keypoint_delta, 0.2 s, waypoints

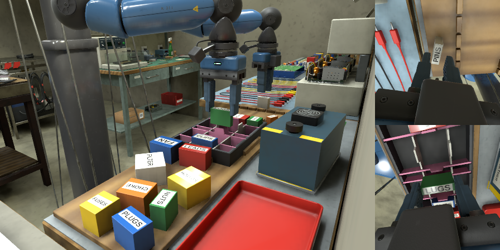R 78 177 608, -1 100 0, 83 1 -56, 54. L 265 197 910, 0 100 0, -77 0 -64, 24. Base. Camera 281, -1 34 94, 100 3 0

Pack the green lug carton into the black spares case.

R500502500504501497497501502 L500500500 B500500500
